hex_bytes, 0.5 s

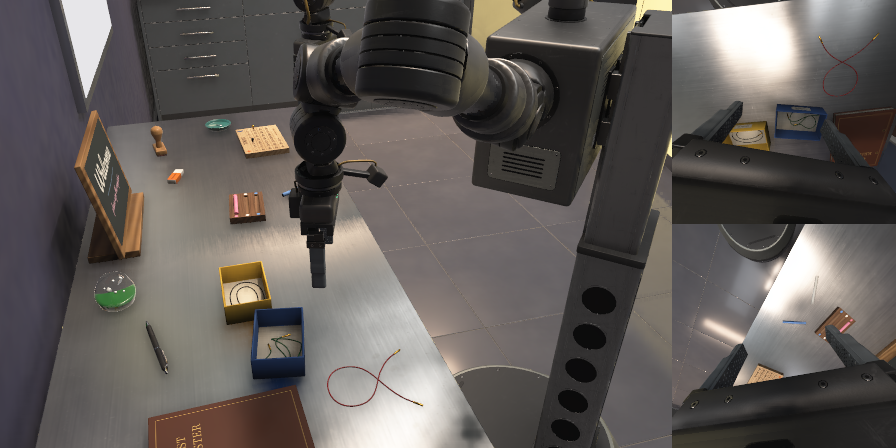R -47 420 1255, 0 100 0, -52 0 -86, 110. L -32 519 768, 0 100 0, -8 0 -100, 110. Camera 666, -1 51 86, 100 2 0

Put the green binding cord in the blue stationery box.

done
